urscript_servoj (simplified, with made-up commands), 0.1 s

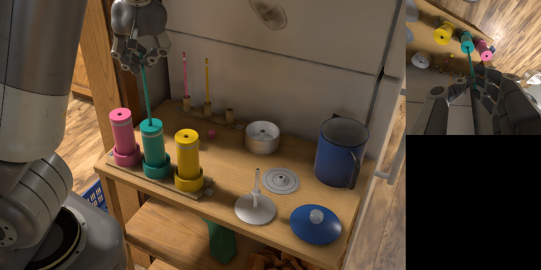R joints 65 21 92 121 -28 49 -99, 501 193 367, 20 29 -94, -52 84 15, 4, tips 0 -14 176, 30 9 177, 0 13 179, -30 6 178. Torso joints 852. Base. Camera -95 -447 823, 61 48 -62, 60 -80 -3
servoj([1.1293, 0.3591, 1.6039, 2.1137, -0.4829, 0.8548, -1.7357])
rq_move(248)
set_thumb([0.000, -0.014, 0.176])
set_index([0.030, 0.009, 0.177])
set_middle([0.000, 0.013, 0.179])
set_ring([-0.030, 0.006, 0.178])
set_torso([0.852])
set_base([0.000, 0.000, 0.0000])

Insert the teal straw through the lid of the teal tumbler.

servoj([1.0478, 0.3711, 1.5124, 2.1481, -0.4919, 0.7795, -1.6988])
rq_move(255)
set_thumb([0.000, -0.012, 0.174])
set_middle([0.000, 0.009, 0.177])
set_ring([-0.030, 0.007, 0.178])
set_base([0.000, 0.000, -0.0002])
